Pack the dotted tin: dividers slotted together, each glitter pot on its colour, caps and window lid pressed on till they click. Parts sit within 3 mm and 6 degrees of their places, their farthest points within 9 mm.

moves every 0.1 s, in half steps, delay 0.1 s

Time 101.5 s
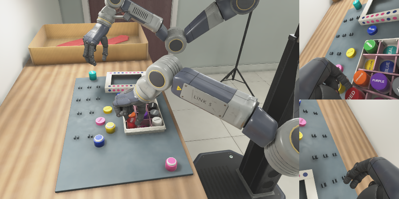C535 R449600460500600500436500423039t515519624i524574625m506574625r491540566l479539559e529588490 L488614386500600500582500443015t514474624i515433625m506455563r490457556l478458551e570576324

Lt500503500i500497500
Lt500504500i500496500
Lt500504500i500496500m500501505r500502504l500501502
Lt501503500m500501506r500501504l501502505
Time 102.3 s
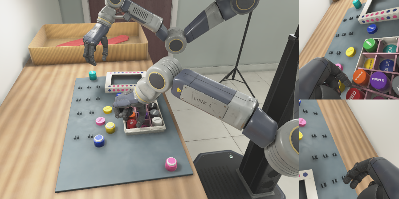C535 R449600460500600500436500423040t515519624i524575626m506573625r491540566l479539559e529588490 L488615386500600500582500443024t515480624i515426625m506456570r490459562l478460556e570577324

Rt500473498i493524498m500475458 Lm500500502r500500502
Rt500480497i494517496m501487463 Ll500500502
Lr500500502
Lm500500501
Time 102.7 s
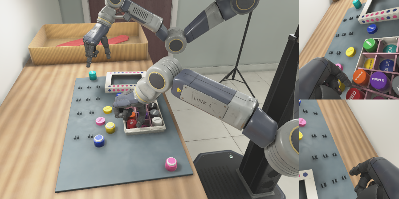C535 R449600460500600500436500423066t515492624i517602625m506543583r491540566l479539559e529588490 L488615386500600500582500443024t515480624i515426625m507456573r490459565l478460557e570577324

Rm500500497
Rt500503501i499496501m500500499 L502496501l501501501
R499502502t500512502i499488501 L503484500
R495504503500498500500t500516501i500488500 L503466497
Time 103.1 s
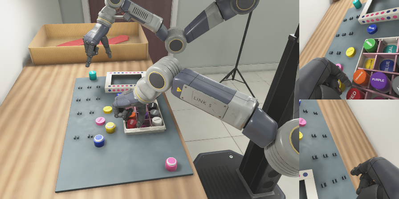C535 R449600460500600500436500423067t515489623i515600626m506543574r491540566l479539559e529588490 L488614386500600500582500443024t515480624i515426625m507456574r490459566l478461559e570577324

R491508508500496500500 L501444483e493470486
R485512511500496500500t500509499i500492499 L501430467500498500500e498460480
R480516515500494500500t500512500i500488500 L502436439500496500500
R477518515500494500500t500514500i500487500 L501454415500496500500
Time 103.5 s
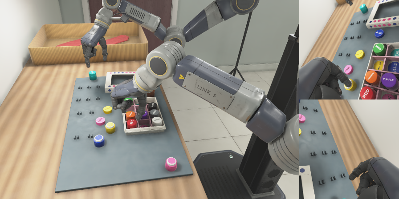C535 R447602462500600500438500422046t515504624i515589625m506543574r491540566l479539559e528587491 L488604382500600500582500443024t515480624i515426625m507456574r490459566l479461560e570571321

R477522515500494500500t500503500i500497500 L500476398500496500500
R480522515502494501500t500505500i500496500m500500499r500500499 L499492395500494500500e534496481
R485522511502496501500t500501500i500497500m500501500r499500500 L501500393500494500500e533494483
R491518508500496500500t500503500i500495500m500501500 L499500395500496500500e524494487
